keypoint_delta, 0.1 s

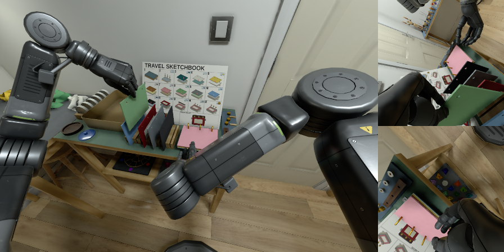R 10 360 272, 9 9 99, 4 99 -9, 14, tips 15 33 124, 21 61 125, 4 62 126, -12 61 122, -27 63 109. L -209 226 412, 8 91 42, -98 0 18, 0, tips 15 -40 124, 17 -53 126, 6 -44 64, -10 -41 57, -21 -40 52. Base. Head 4 33. Camera 1259, -1 68 73, 100 1 0

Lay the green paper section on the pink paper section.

R505504494470472499466473506t500500500i500501500m500499500r500500500l500500500 L498445499505501499505500498t502485494i503516493m500499499r500500500l500499499 B500500500
